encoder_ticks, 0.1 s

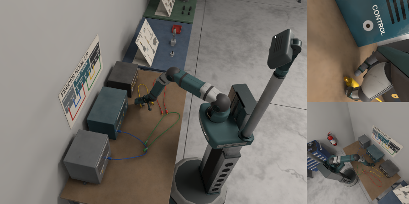R joints 47 79 81 -23 -35, 484 -464 865, -13 -37 -92, 94 -33 0, 18, tips 15 23 124, 15 70 126, 6 44 74. Torso joints 872. Base. Camera 632 884 2438, -13 -65 -75, -99 15 4
2582,2948,2969,1788,1647,18,15,23,124,15,70,126,6,44,74,872,0,0,2048

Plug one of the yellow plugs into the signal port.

2582,2948,2967,1790,1647,12,15,27,124,15,63,125,6,44,75,872,0,0,2048
